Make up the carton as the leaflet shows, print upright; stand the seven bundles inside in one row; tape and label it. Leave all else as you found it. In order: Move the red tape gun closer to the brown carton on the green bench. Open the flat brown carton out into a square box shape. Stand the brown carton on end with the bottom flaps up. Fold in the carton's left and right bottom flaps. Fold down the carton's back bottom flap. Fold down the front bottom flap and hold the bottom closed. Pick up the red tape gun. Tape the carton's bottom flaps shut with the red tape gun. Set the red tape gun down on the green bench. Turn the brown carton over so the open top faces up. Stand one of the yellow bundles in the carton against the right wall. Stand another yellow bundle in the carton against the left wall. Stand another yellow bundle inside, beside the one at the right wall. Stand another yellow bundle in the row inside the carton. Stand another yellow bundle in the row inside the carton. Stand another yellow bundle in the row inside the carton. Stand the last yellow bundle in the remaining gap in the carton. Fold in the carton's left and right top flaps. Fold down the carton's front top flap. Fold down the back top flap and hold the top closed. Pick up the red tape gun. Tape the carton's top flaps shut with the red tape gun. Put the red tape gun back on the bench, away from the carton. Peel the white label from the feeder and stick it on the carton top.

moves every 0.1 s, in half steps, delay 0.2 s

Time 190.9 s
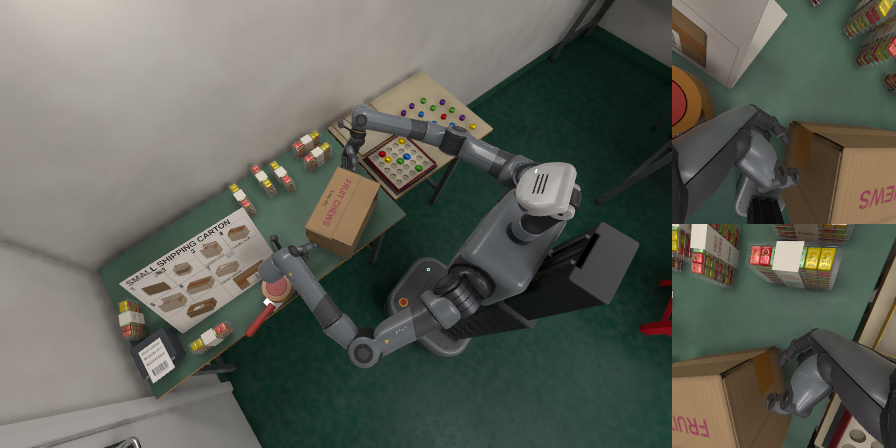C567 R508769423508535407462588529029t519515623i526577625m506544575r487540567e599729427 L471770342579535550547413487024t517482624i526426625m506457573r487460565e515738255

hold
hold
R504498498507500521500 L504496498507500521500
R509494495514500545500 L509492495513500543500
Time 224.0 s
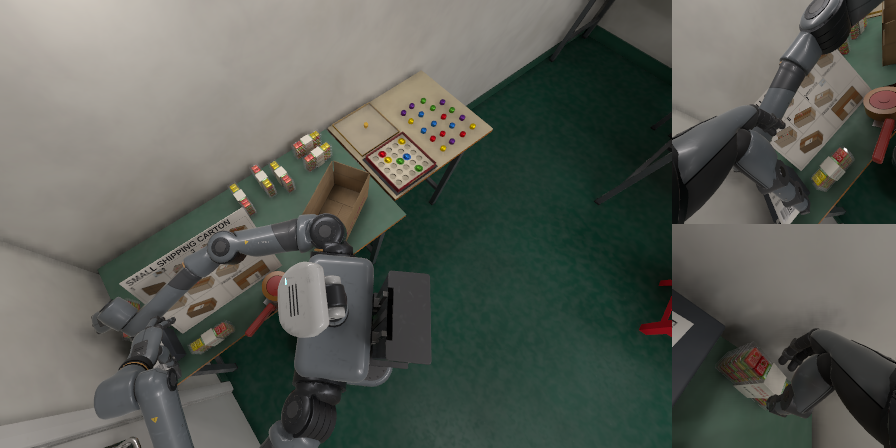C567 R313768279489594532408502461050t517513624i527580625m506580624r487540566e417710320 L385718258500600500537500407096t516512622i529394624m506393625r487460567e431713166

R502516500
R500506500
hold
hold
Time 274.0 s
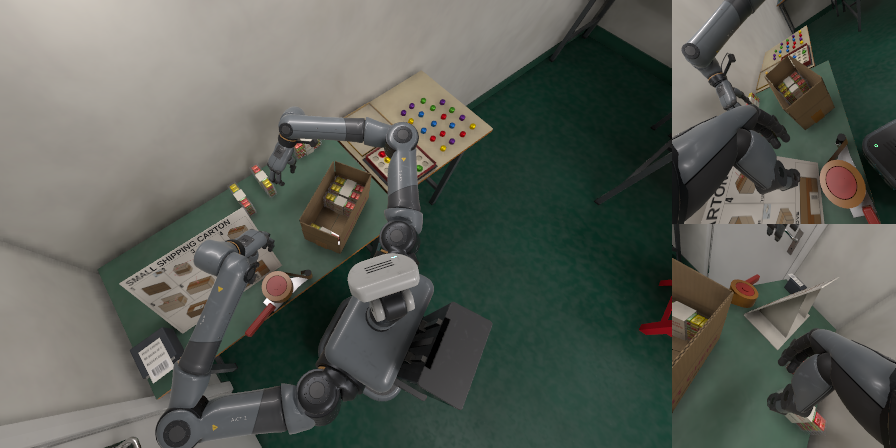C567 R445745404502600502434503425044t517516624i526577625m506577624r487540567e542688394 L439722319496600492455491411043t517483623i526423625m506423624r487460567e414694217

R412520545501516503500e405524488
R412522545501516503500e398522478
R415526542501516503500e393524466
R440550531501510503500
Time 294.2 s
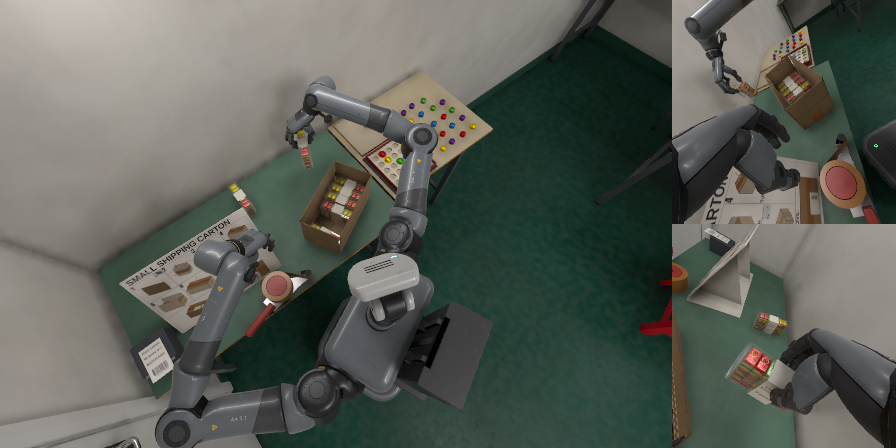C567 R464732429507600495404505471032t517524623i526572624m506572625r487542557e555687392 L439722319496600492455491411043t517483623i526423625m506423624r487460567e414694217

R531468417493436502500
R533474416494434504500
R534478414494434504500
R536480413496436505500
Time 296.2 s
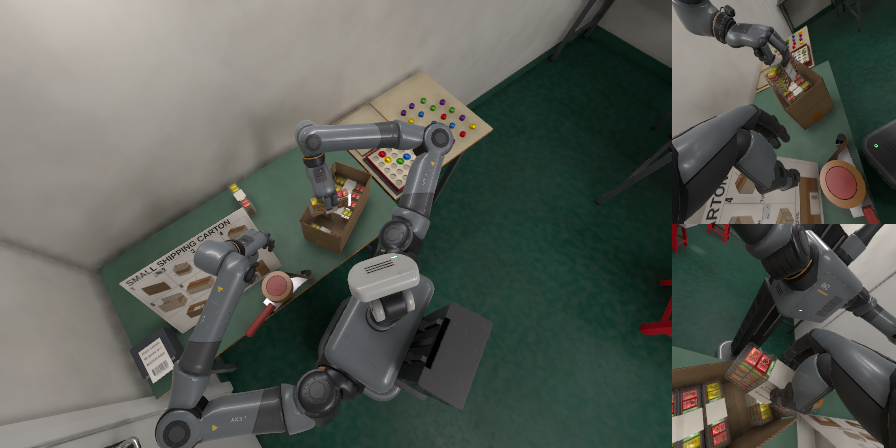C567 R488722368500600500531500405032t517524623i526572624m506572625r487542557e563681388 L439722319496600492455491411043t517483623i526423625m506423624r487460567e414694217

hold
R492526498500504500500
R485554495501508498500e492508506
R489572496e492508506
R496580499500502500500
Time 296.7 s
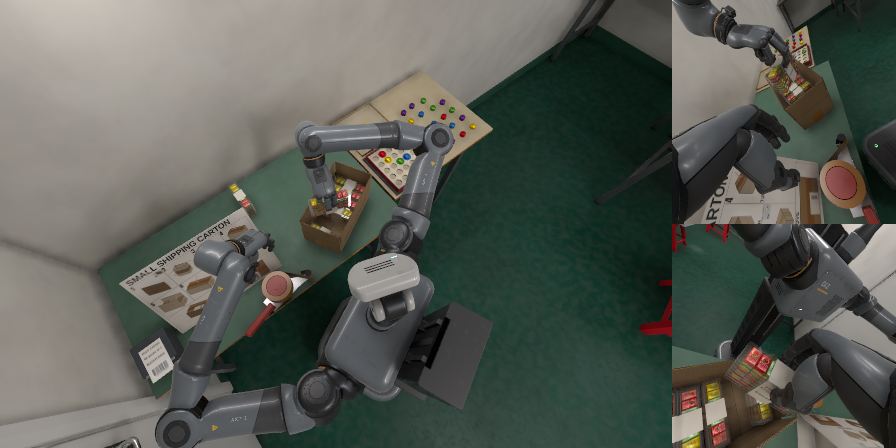C567 R487725368500600500530500405032t517524623i526572624m506572625r487542557e563681388 L439722319496600492455491411043t517483623i526423625m506423624r487460567e414694217

R500580500500502500500
R503574499500508500500
R503544499501528503500
R502514501502548501500
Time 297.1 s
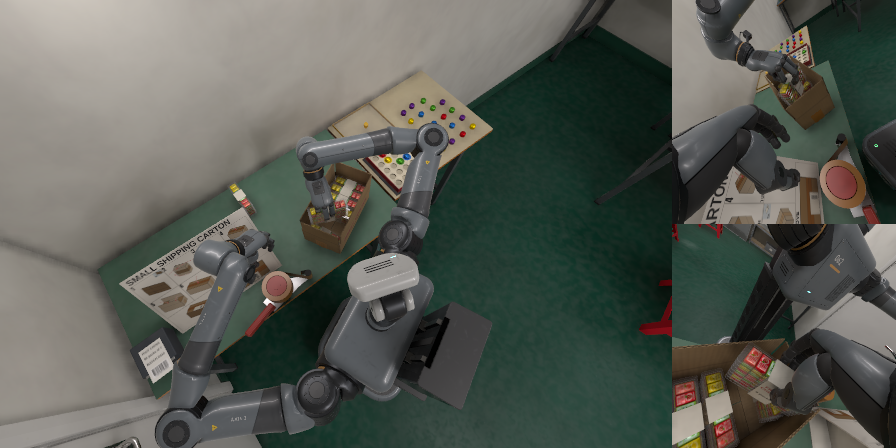C567 R486742367502600500527500404032t517524623i526572624m506572625r487542557e561684390 L439722319496600492455491411043t517483623i526423625m506423624r487460567e414694217

R502498501500558500500
R502498501499560502500
R500498500500558500500
R500504500500556500500
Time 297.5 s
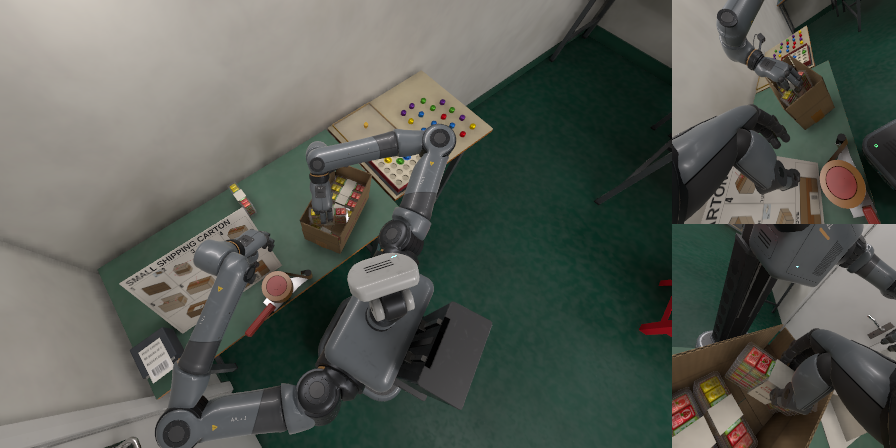C567 R486748368501600500496500400032t517524623i526572624m506572625r487542557e567681386 L439722319496600492455491411043t517483623i526423625m506423624r487460567e414694217

R499526502500540500500
R502550501499520502500
R501564498497506501500
R497564495495500503500
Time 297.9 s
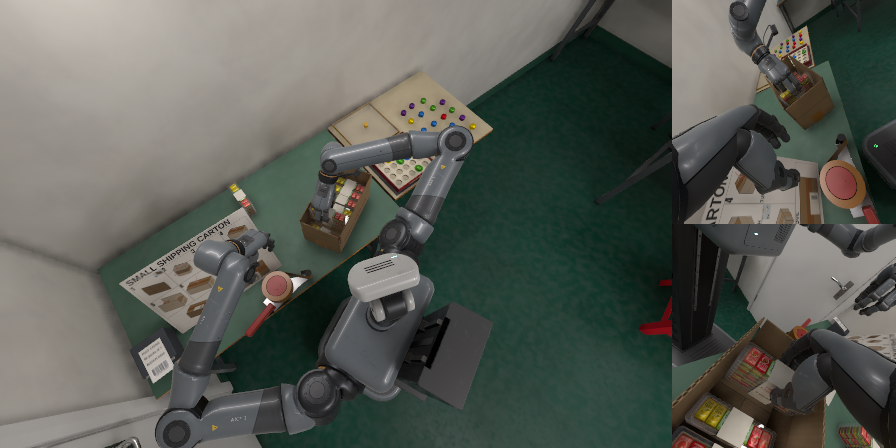C567 R486751368501600500458500409032t517524623i526572624m506572625r487542557e574675380 L439722319496600492455491411043t517483623i526423625m506423624r487460567e414694217

R496548492480500510500
R496526492472500516500
R504508508489500507500
R512498523510500495500
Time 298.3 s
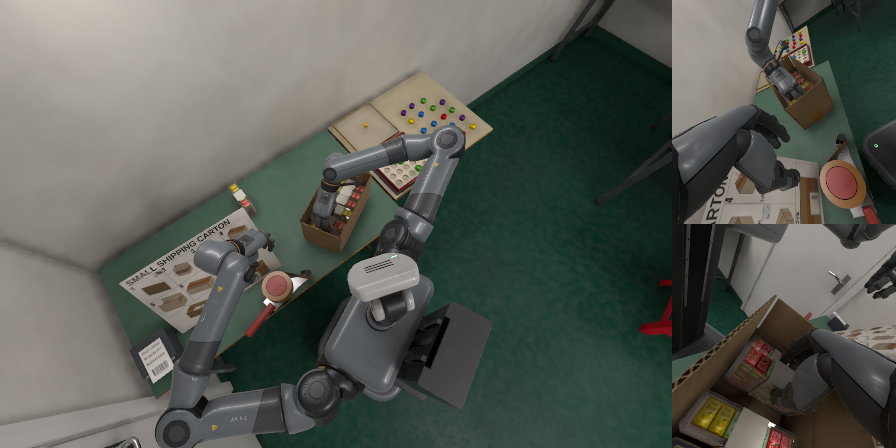C567 R485764367498600492456492411032t517524623i526572624m506572625r487542557e572679383 L439722319496600492455491411043t517483623i526423625m506423624r487460567e414694217

R516494528523500488500
R516496528523500488500
R510500520513500494500
R505502512
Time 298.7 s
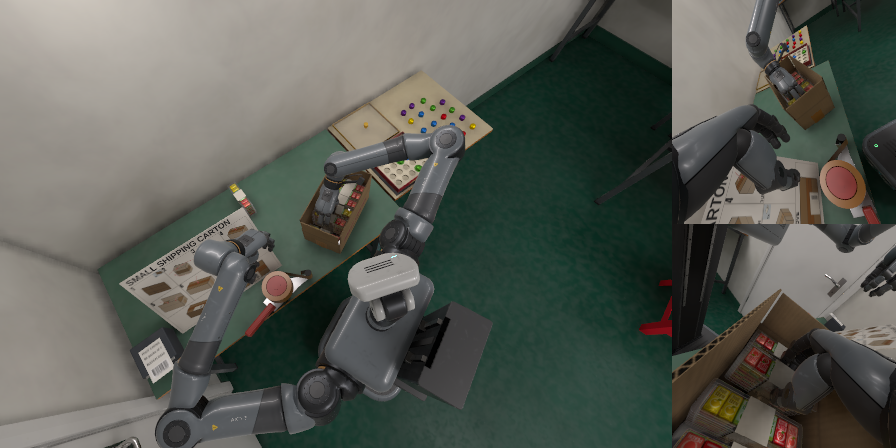C567 R487765371498600494456494410032t517524623i526572624m506572625r487542557e572679383 L439722319496600492455491411043t517483623i526423625m506423624r487460567e414694217

R503502505
hold
hold
hold
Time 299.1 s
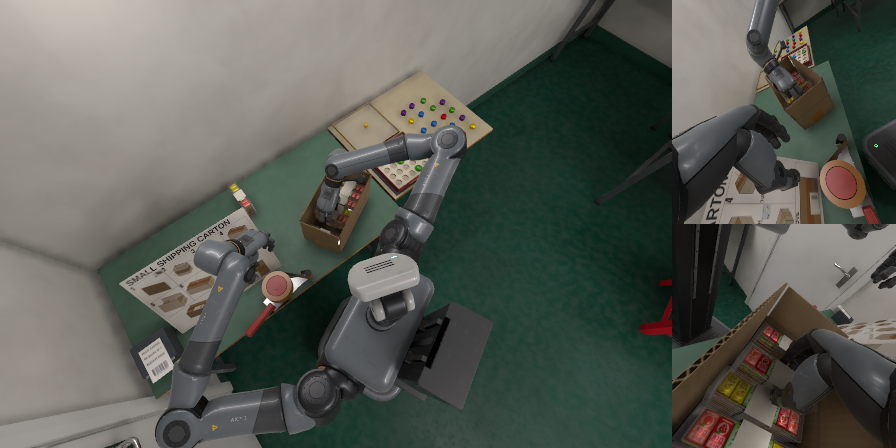C567 R489766374501600500456500410032t517524623i526572624m506572625r487542557e573678383 L439722319496600492455491411043t517483623i526423625m506423624r487460567e414694217

R500500500t501509498i500495499m500496499
Rt500499500i500499500m500499500
Ri500501500m500501500
Rt500499500i500502500m500502500
Rt500499500i500503500m500503500
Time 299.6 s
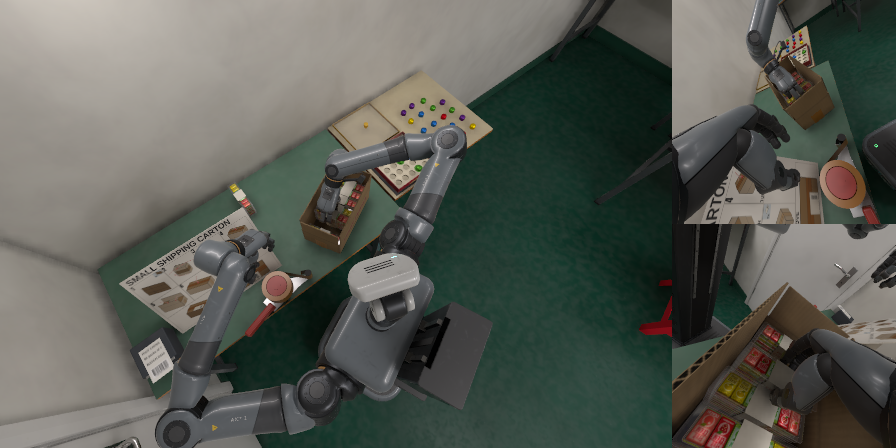C567 R489766374501600500456500410033t517523623i526572625m506573625r487542557e573678383 L439722319496600492455491411043t517483623i526423625m506423624r487460567e414694217

Rt500495500i500504500m500504500r500499503
Ri500502500m500502500r500499505
Rr500500507
Rr500499506
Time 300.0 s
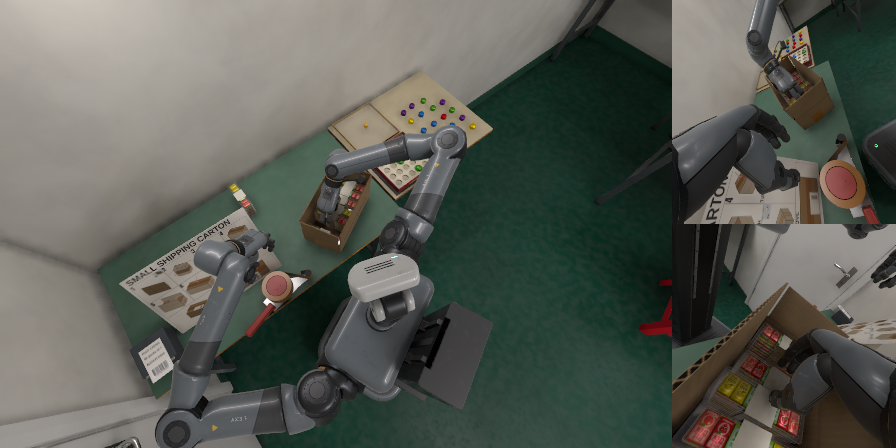C567 R489766374501600500456500410037t517521623i526575625m506575625r487542557e573678383 L439722319496600492455491411043t517483623i526423625m506423624r487460567e414694217

Rr500499505
hold
Rr500500502
R500488500
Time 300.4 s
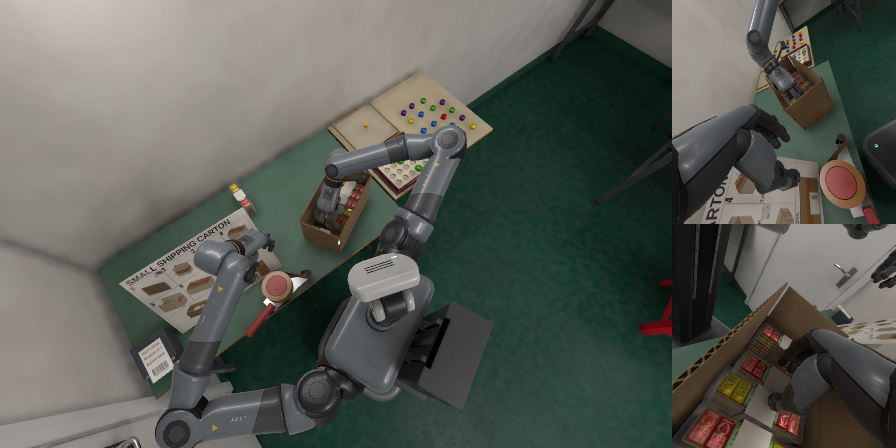C567 R489766374501600500456500410043t517517623i526576625m506577625r487540565e573678383 L439722319496600492455491411043t517483623i526423625m506423624r487460567e414694217

R500470500
R500446500
R501420498
R499406497
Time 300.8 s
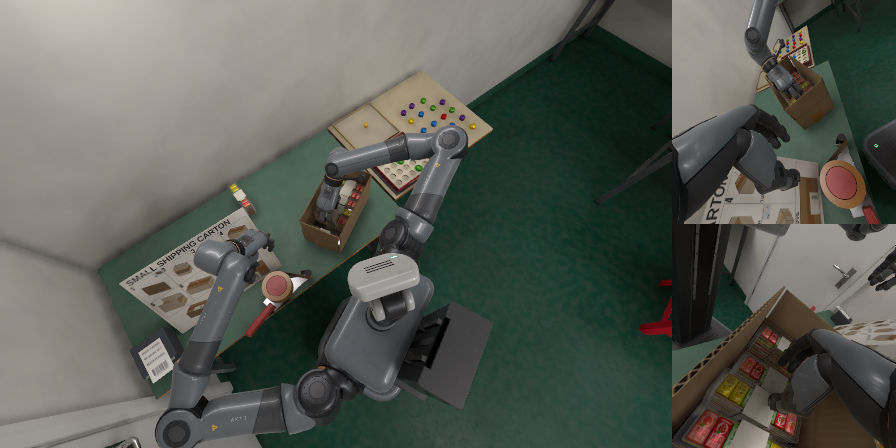C567 R489763374501600500456500410043t517517623i526576625m506577625r487540567e573677382 L439722319496600492455491411043t517483623i526423625m506423624r487460567e414694217

R498402499
R479418506498502499500
R447446514498506499500
R420478520500510500500
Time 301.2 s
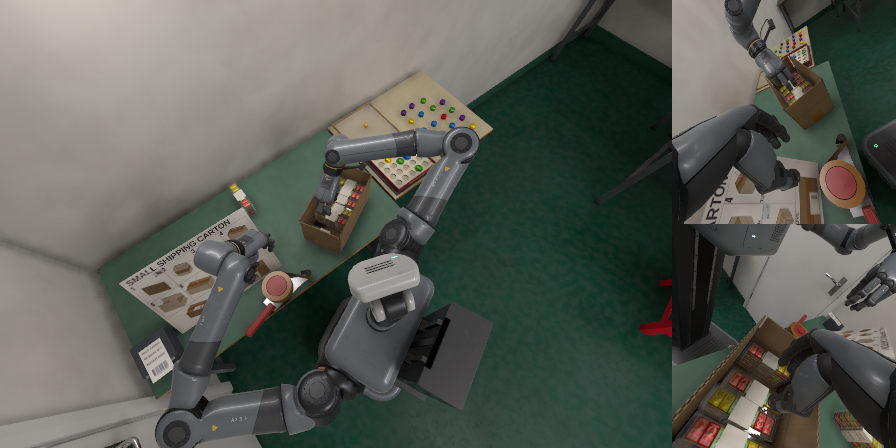C567 R489744374501600500456501410043t517517623i526576625m506577625r487540567e577672377 L439722319496600492455491411043t517483623i526423625m506423624r487460567e414694217

R409504523500512500500
R404516524500512500500
R405520522500512500500e425550543
R405520522501512503500
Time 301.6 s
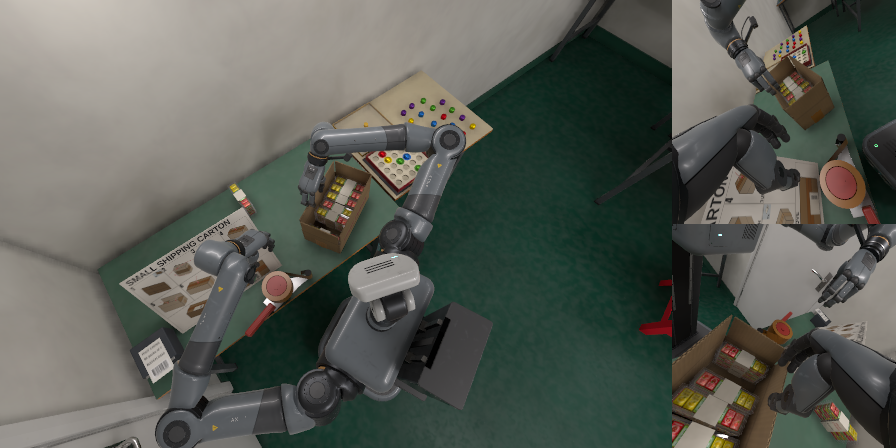C567 R474737378501600500450500413043t517517623i526576625m506577625r487540567e568680385 L439722319496600492455491411043t517483623i526423625m506423624r487460567e414694217

R405518522501512503500
R405520522502514501500
R404520524502514501500
R404520524501512503500
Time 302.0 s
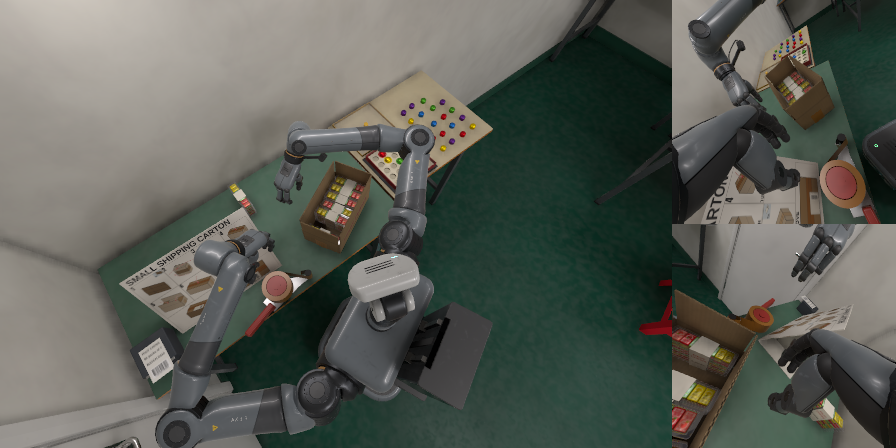C567 R453741382501600499442500418043t517517623i526576625m506577625r487540567e551690394 L439722319496600492455491411043t517483623i526423625m506423624r487460567e414694217

R404520524503512503500
R404520524504512501500e412522493
R404520524502512501500e411516484
R404520524501514503500e409516481
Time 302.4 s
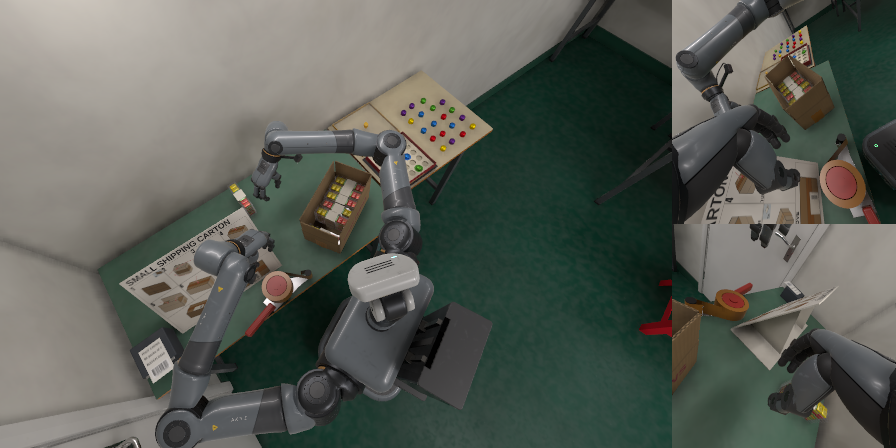C567 R433745388501600499435500424043t517517623i526576625m506577625r487540567e532699395 L439722319496600492455491411043t517483623i526423625m506423624r487460567e414694217

R404518524503514503500e411518471
R406518524503512503500e405512461
R405522526504512501500e392506444
R419536522504512501500
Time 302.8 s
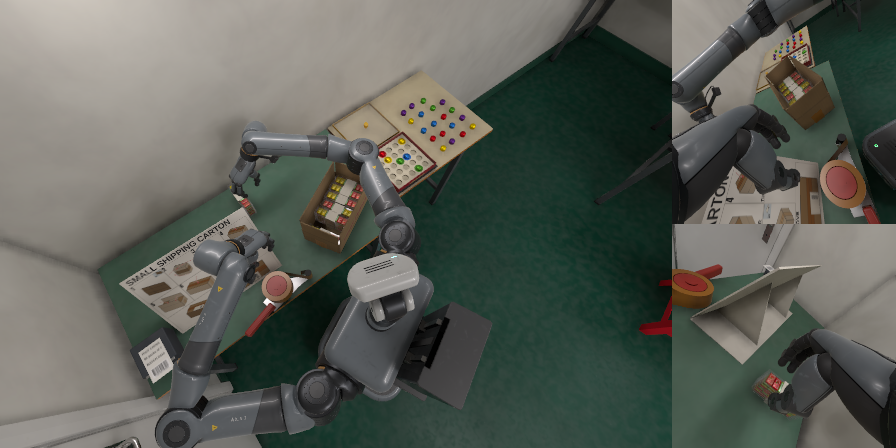C567 R412748393501600499428500431043t517517623i526576625m506577625r487540567e512702391 L439722319496600492455491411043t517483623i526423625m506423624r487460567e414694217

R445564514
R472566508504504501500
R492534506
R501508504
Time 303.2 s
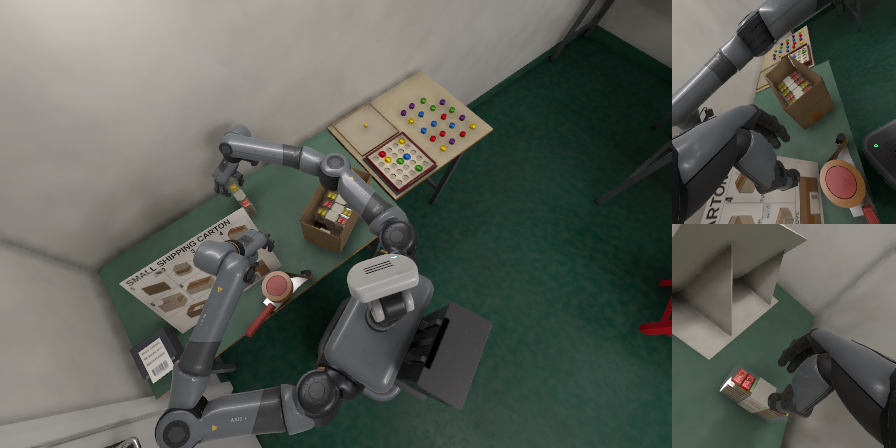C567 R395757397501600499423500436043t517517623i526576625m506577625r487540567e492705378 L439722319496600492455491411043t517483623i526423625m506423624r487460567e414694217

hold
R500500500
R501504503t500495500i500505500m500505500
R507512504
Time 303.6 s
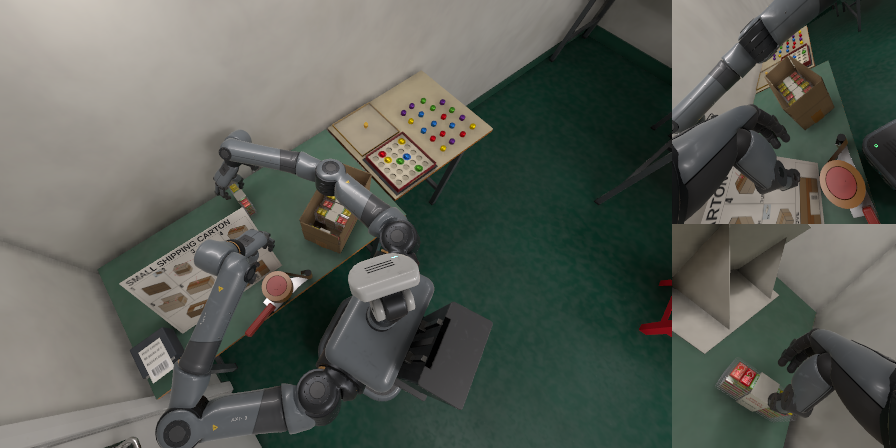C567 R394762397500600500422500437043t517517623i526576625m506577625r487540567e490707376 L440722319496600492455491411043t517483623i526423625m506423624r487460567e414694217

R511516504
R511516504499502502500
R510520503
R508526502500502500500
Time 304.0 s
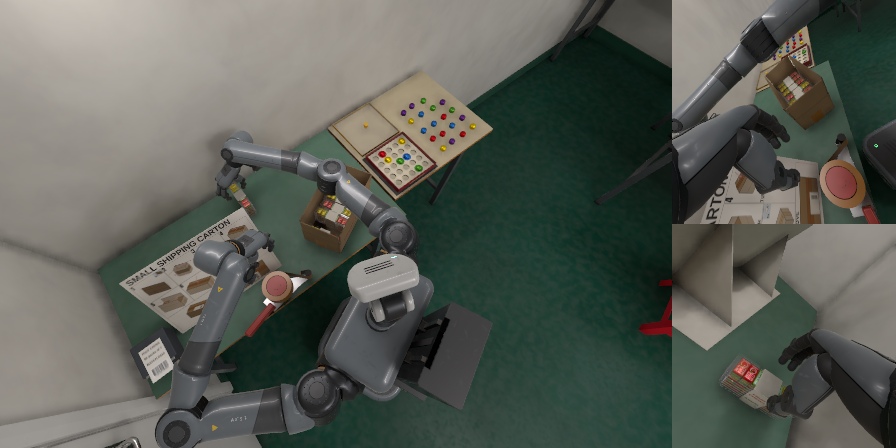C567 R395764398500600501422501437051t517513623i527580625m506581625r487540567e491708378 L439722319496600492455491411043t517483623i526423625m506423624r487460567e414694217

R504530501
R502534501
R500526500
hold
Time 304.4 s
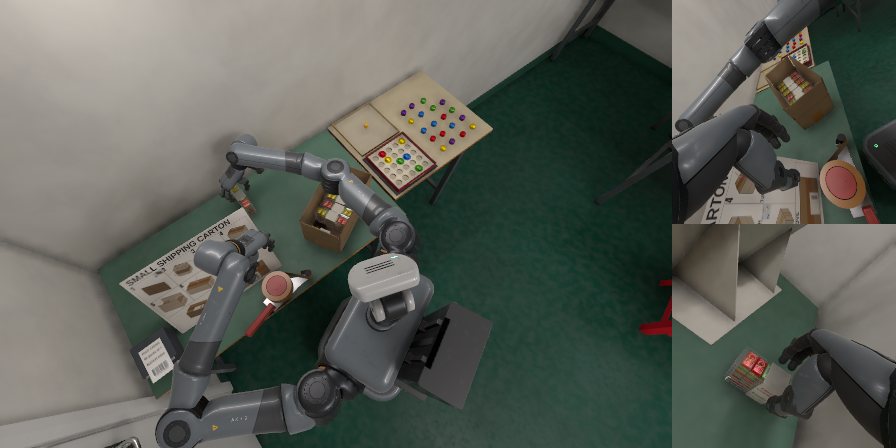C567 R397769399500600501421500438052t517512623i527581625m506582625r487540567e494711379 L439722319496600492455491411043t517483623i526423625m506423624r487460567e414694217

hold
hold
Rt500506500i500495500m500495500
hold
Rt500506500m500494500
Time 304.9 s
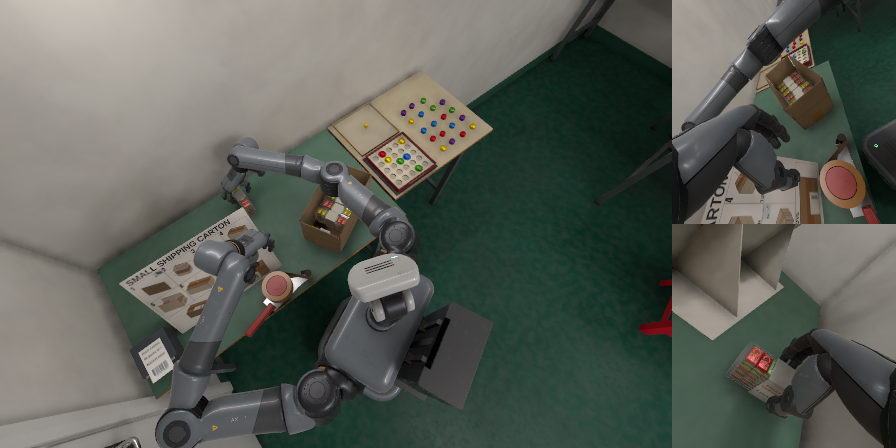C567 R397773399500600501421500438052t517512623i527581625m506582625r487540567e493713378 L439722319496600492455491411043t517483623i526423625m506423624r487460567e414694217

Rt500504500i500495500m500494500
Rt500504500i500495500m500494500
Rm500499499
Rt500504500i500495500
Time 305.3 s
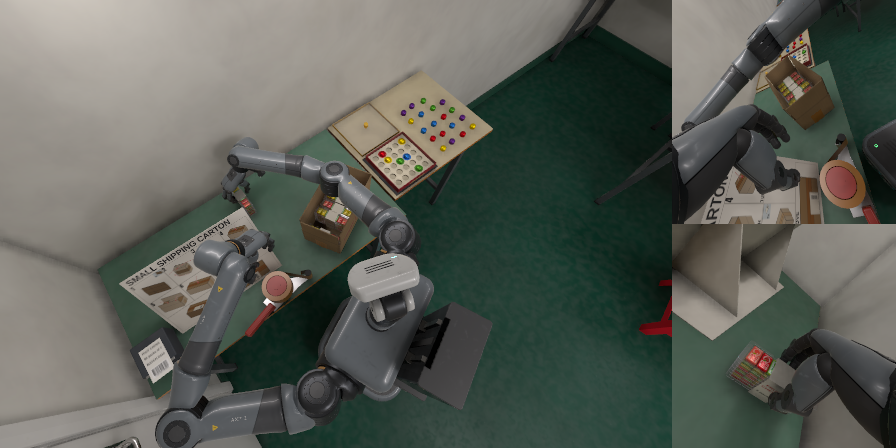C567 R397773399500600501421500438041t517518623i526576625m506576625r487540567e493712378 L439722319496600492455491411043t517483623i526423625m506423624r487460567e414694217

Rt500504500i500500501
Rt500499500i500499500m500499500
Rt501506499i500496499m500496500r500500499
Rt501512498i499491498m500492499r500500497
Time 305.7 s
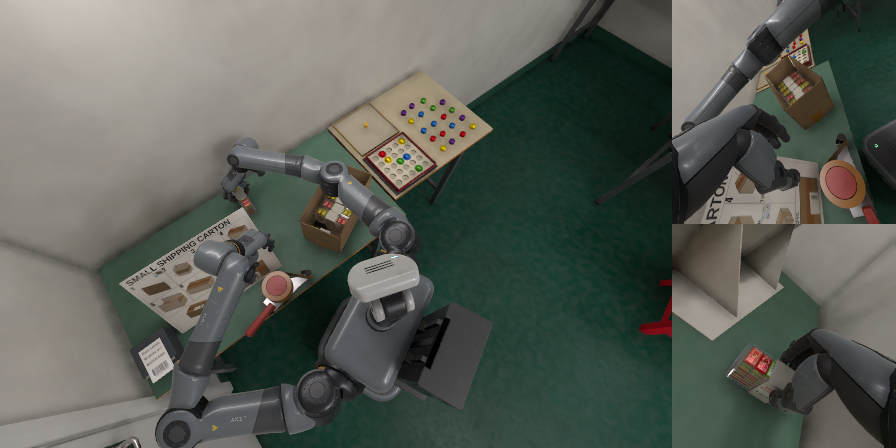C567 R397773398500600501421500438036t517522624i526573625m506574624r487540567e493712378 L439722319496600492455491411043t517483623i526423625m506423624r487460567e414694217

Rt502518496i499490498m500491498
Rr500500497
Rt501518496i499489498m500491498r500500497
Rr500500497
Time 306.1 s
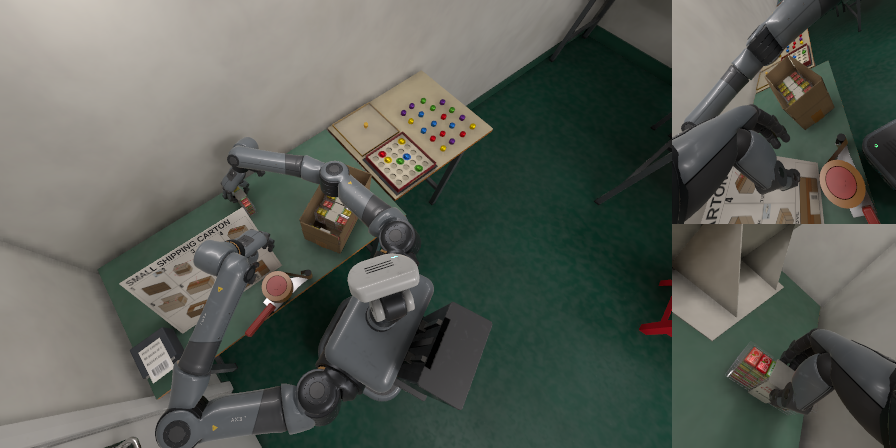C567 R397773398500600501421500438033t517523624i526572625m506572624r487540564e493712378 L439722319496600492455491411043t517483623i526423625m506423624r487460567e414694217

Rr500500497
R500500500m500491497r500500497
hold
Rr500501498
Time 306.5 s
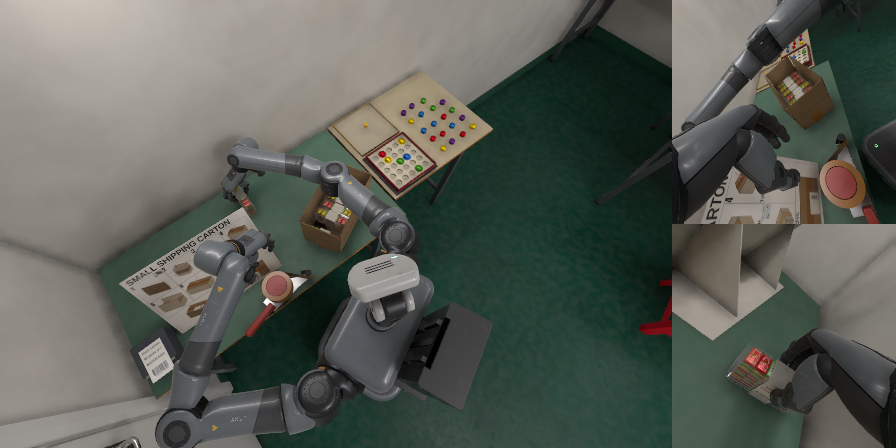C567 R397773398500600501421500438032t516523624i526571625m506572625r487540561e493712378 L439722319496600492455491411043t517483623i526423625m506423624r487460567e414694217

R499502502
hold
Rt502518495r500501499
hold
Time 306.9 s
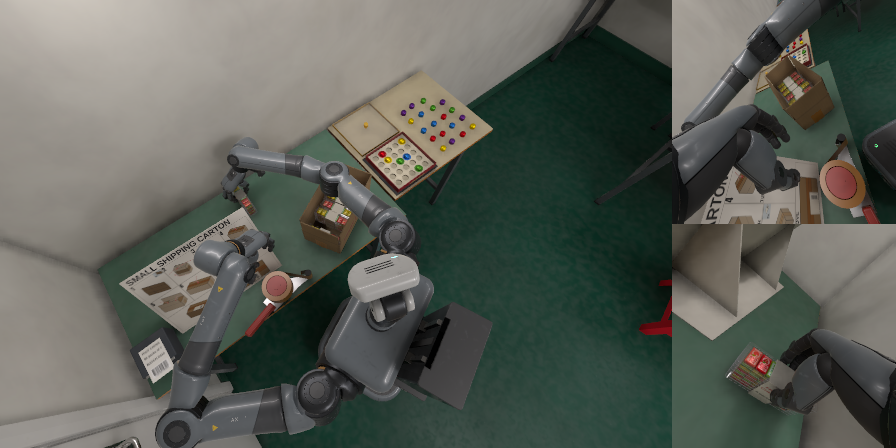C567 R397773399500600501421500438032t516523624i526571625m506572625r487541558e493712378 L439722319496600492455491411043t517483623i526423625m506423624r487460567e414694217

hold
hold
Re501510498
R501500498e501520498
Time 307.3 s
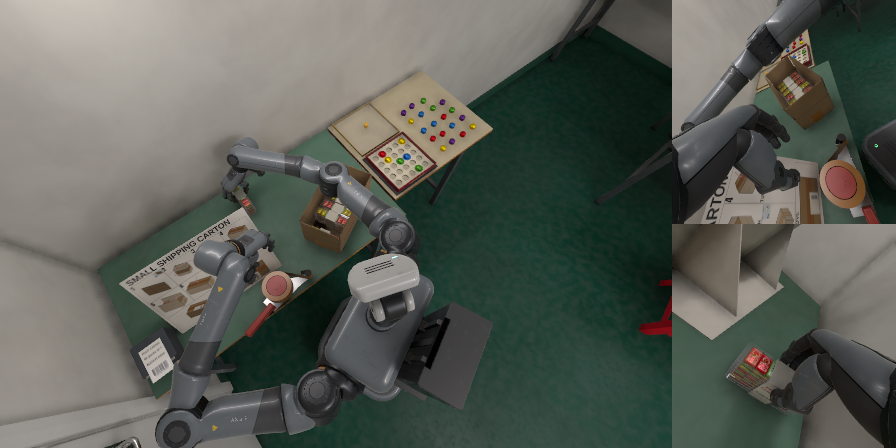C567 R397773399500600501421500438032t516523623i526571625m506572625r487542557e492712378 L439722319496600492455491411043t517483623i526423625m506423624r487460567e414694217

Re501524496
Re498526493 L500500500
R500500500
hold
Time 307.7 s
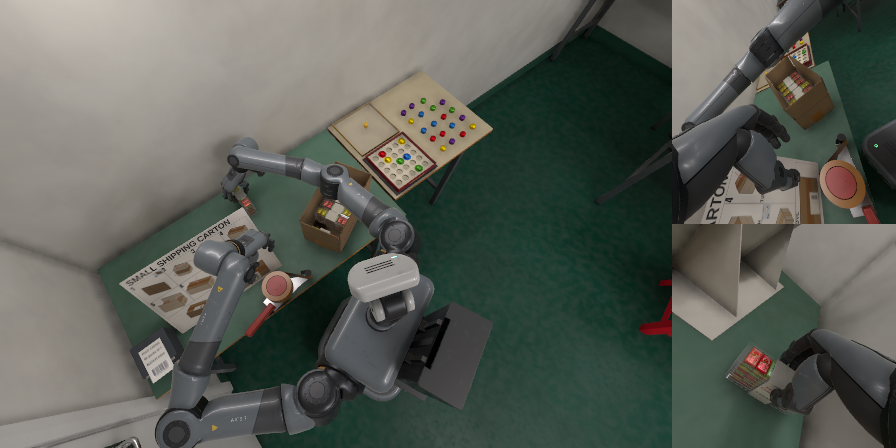C567 R397773399500600501421500438032t516523623i526571625m506572625r487542557e493716377 L439722319496600492455491411043t517483623i526423625m506423624r487460567e414694217

hold
R500470500
R503440499
R515420492502494501500
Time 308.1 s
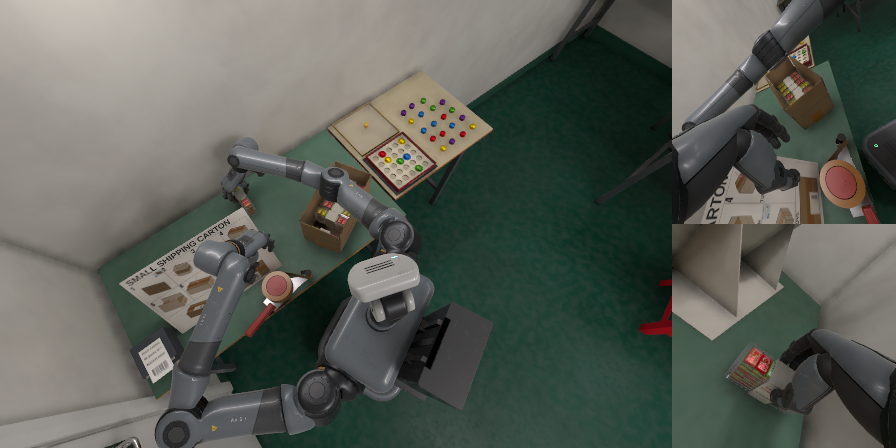C567 R397773399500600501421500438032t516523623i526571625m506572625r487542557e493718377 L439722319496600492455491411043t517483623i526423625m506423624r487460567e414694216

R535422484504488499500
R549426478504484499500
R559432475504482499500
R566438473505480497500
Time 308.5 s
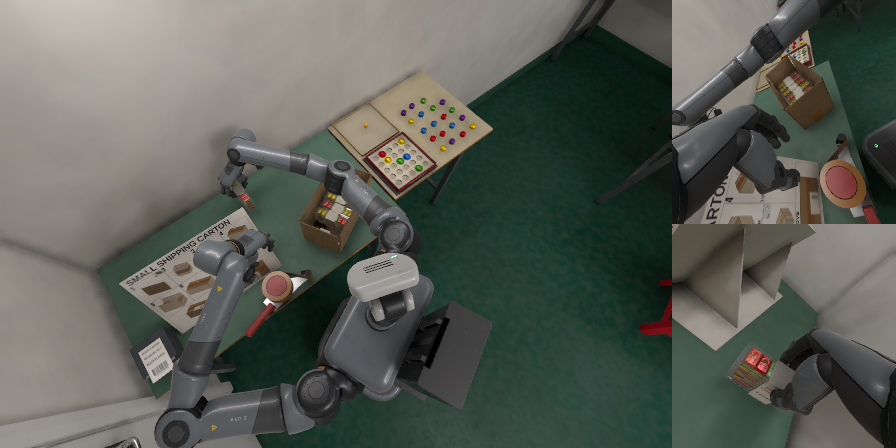C567 R400759397500600503424502435032t516523623i526571625m506572625r487542557e499715382 L439722319496600492455491411043t517483623i526423625m506423624r487460567e414694216

R568440472505478497500
R569440470503478499500
R569442468503478499500
R571446468501476496500
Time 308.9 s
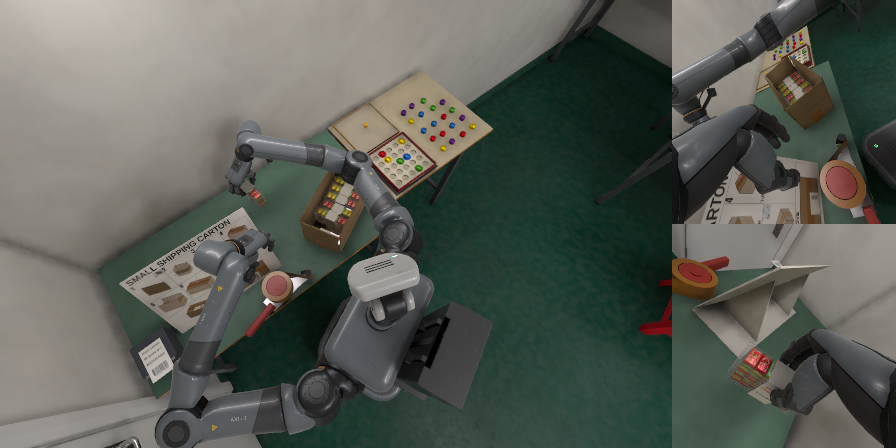C567 R414745392500600508434506425032t516523623i526571625m506572625r487542557e512712389 L439722319496600492455491411043t517483623i526423625m506423624r487460567e414694216

R573450469499474496500
R576450468499474496500
R577454468499472496500
R577458468499470496500
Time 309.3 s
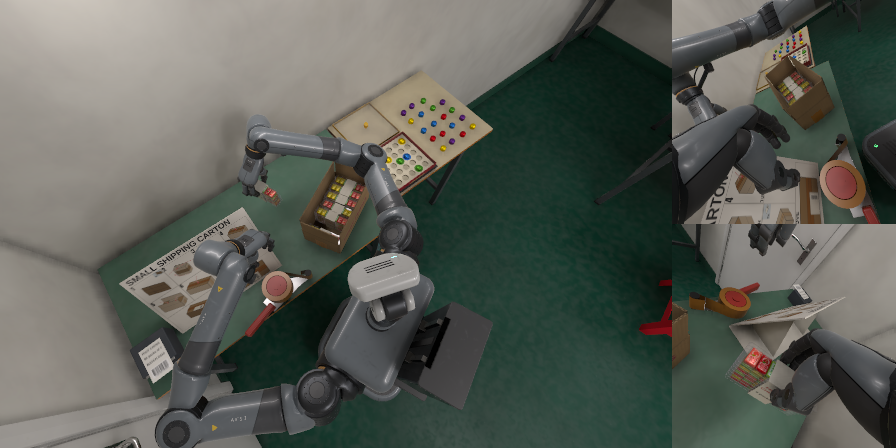C567 R429733385500600510449508415032t516523623i526571625m506572625r487542557e522709393 L439722319496600492455491411043t517483623i526423625m506423624r487460567e414694216

R579462469497470497500
R582466468497468497500
R586472469496466494500e549478505
R587478471495466496500e551480504
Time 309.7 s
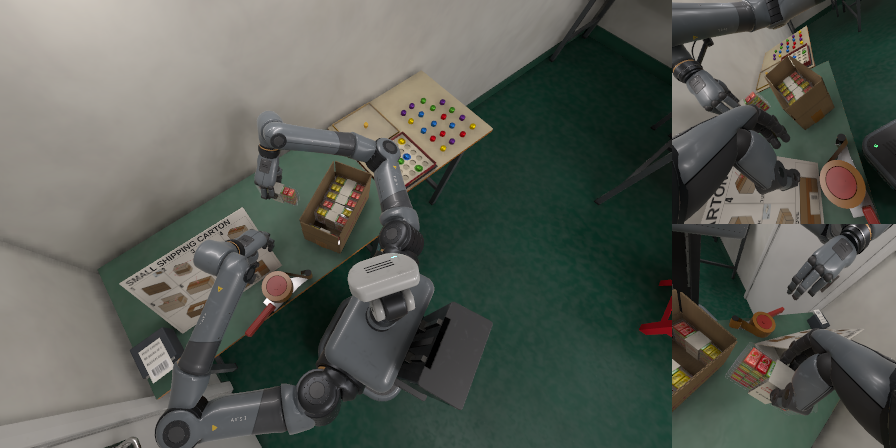C567 R446724378499600510468509406032t516523623i526571625m506572625r487542557e532706395 L439722319496600492455491411043t517483623i526423625m506423624r487460567e414694216

R586482473493464496500e549486499
R588490474493460496500t503518496i499490498r500501499e549486497
R590500476490458497500e557482493
R590510481490456497500
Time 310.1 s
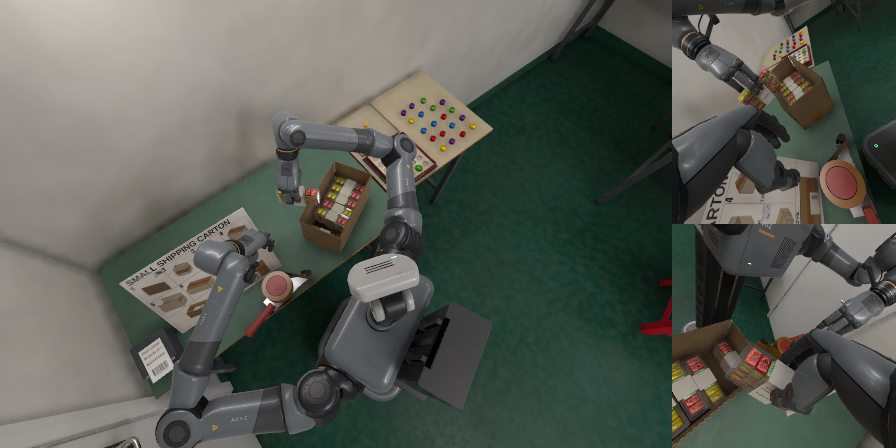C567 R465720372499600508494508400032t516523623i526571625m506572625r487542557e544702395 L439722319496600492455491411043t517483623i526423625m506423624r487460567e414694217

R585516483490456497500
R552512489492472498500
R516504495494490498500
hold
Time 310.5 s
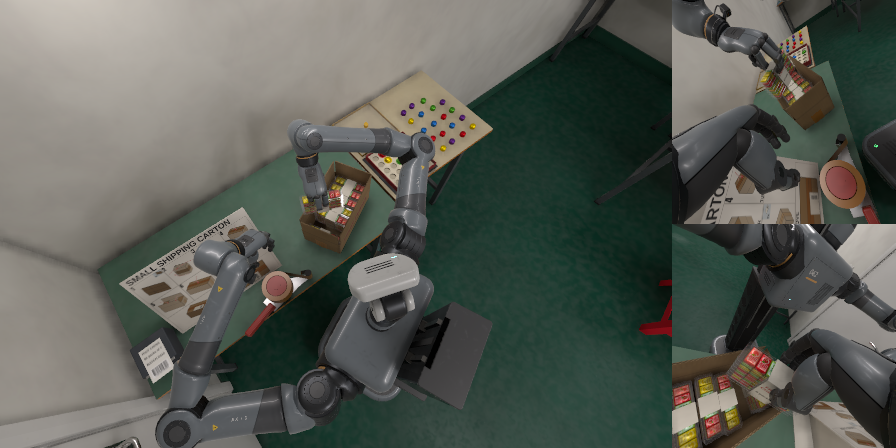C567 R484722367500600502526503403032t517523623i526571625m506572624r486543556e557698393 L439722319496600492455491411043t517483623i526423625m506423624r487460567e414694217

hold
R505526497498500499500
R513556494
R510572495498500499500
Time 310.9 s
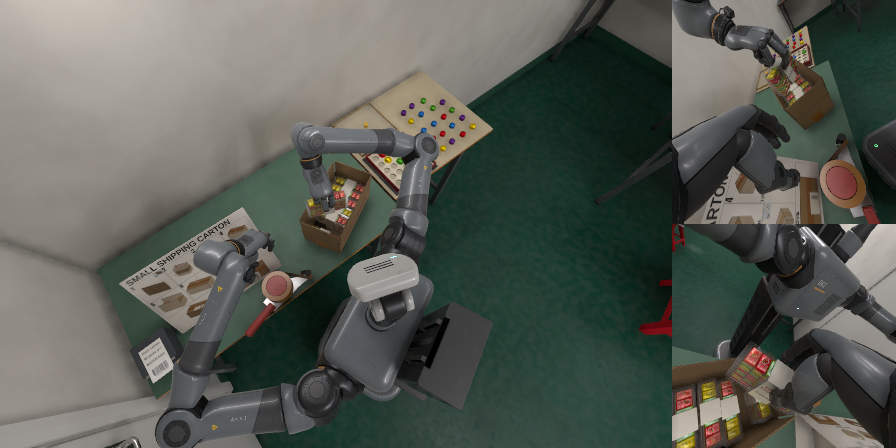C567 R486723367500600500530500405032t517523623i526571625m506572624r486543556e558698393 L439722319496600492455491411043t517483623i526423625m506423624r487460567e414694217

R503578499
R500580500497500501500
R501572503496506501500
R503544505487524500500
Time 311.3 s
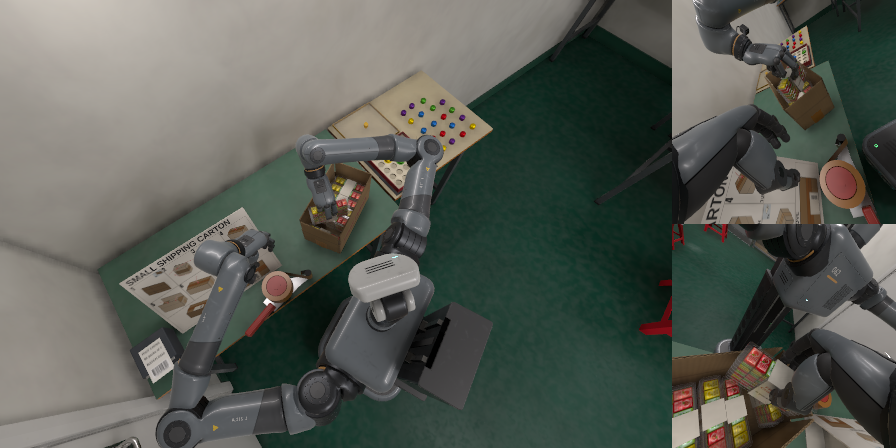C567 R487738366501600499530499405032t517523623i526571625m506572624r486543556e562700392 L439722319496600492455491411043t517483623i526423625m506423624r487460567e414694217

R504514508479540501500
R505498510473548504500e543436476
R507498511472548502500e537412470
R506498508477538501500e510398470
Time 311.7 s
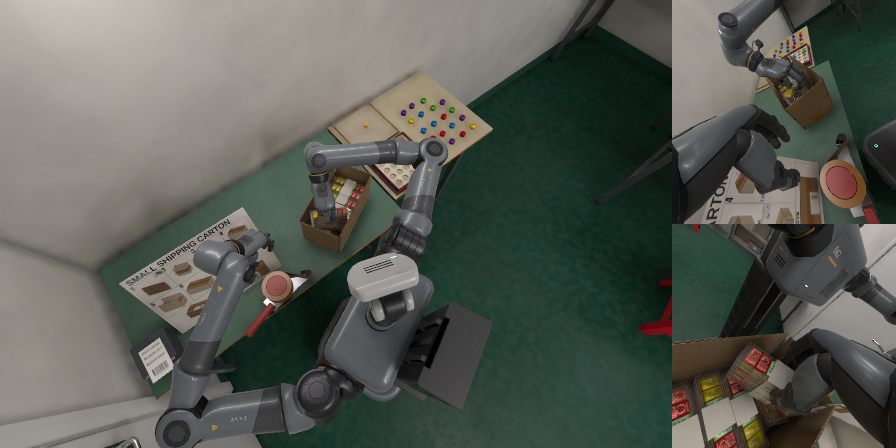C567 R487748367499599489514489402032t517523623i526571625m506572624r486543556e567700390 L439722319496600492455491411043t517483623i526423625m506423624r487460567e414694217

R500500500483526501500e515476486
R500498500485522500500e539562498
R504498506487524500500e545582496
R506500508485526501500e541578490
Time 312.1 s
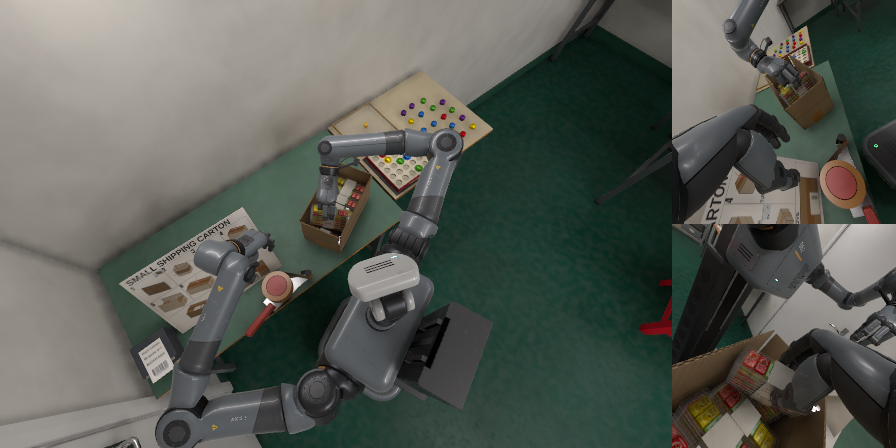C567 R488748367493596473487473405032t516523623i526571625m506571624r486543556e573686385 L439722319496600492455491411043t517483623i526423625m506423624r487460567e414694217

R504504506480530502500e546588481
R503510503483528501500e539582477
R502518501492516499500e519550485
R500520500e504528495
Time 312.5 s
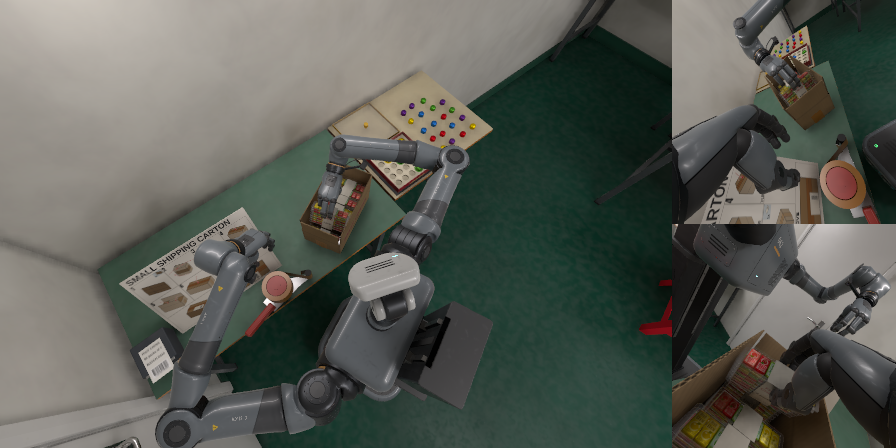C567 R488749369485592464468461413032t517522624i526571625m506571624r486543556e582705383 L439722319496600492455491411043t517483623i526423625m506423624r487460567e414694217

R501520503e499526497
R501514504e499522497
R501506503e498510499
hold
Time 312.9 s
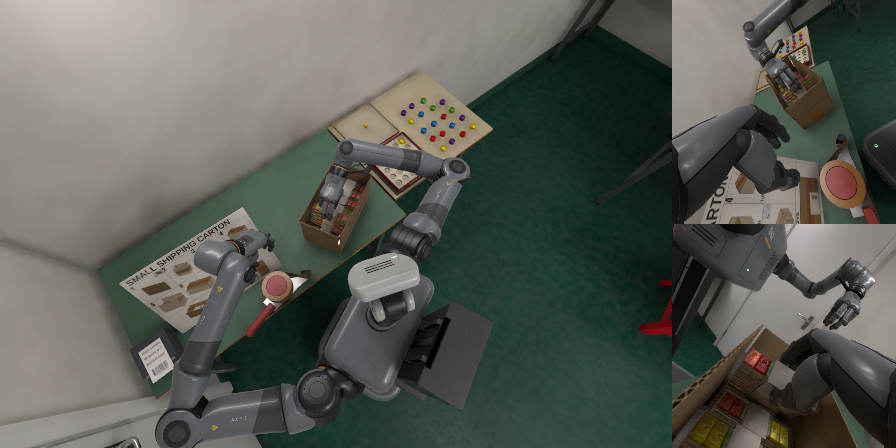C567 R489753369483591462462458417032t517522624i526571625m506571624r486543556e585714381 L439722319496600492455491411043t517483623i526423625m506423624r487460567e414694217

hold
hold
hold
R497508491512500495500
